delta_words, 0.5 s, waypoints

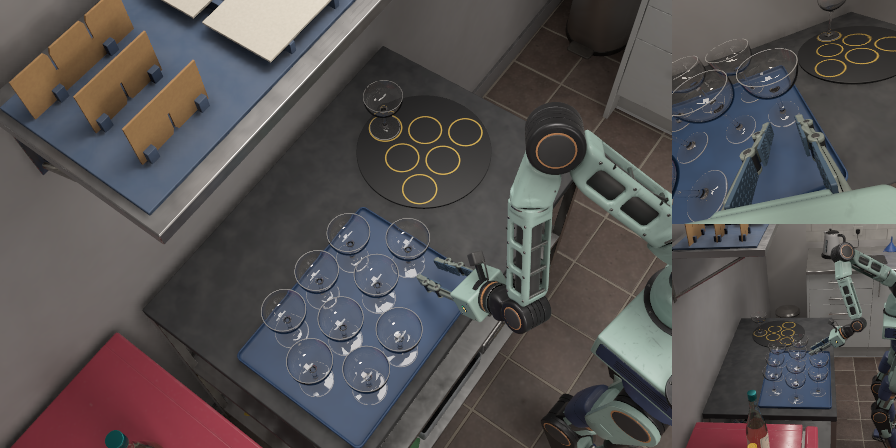R 68 1558 720, -55 61 58, 72 0 69, 40. Camera 1623, -8 88 48, 100 9 0

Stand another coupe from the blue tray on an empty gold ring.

R left 52 down 23 away 53 tipaway 0 close 21
